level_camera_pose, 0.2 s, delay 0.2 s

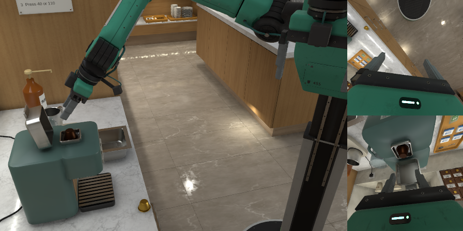R -321 468 820, -60 80 -8, 17 3 -99, 55. L 267 254 567, 0 100 0, 87 0 -49, 110. Camera 825, 0 51 86, 100 0 0
R420617455440580492517503401055 L567564392500600500587500451110

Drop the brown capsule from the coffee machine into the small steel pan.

R422627457451586486528501404060
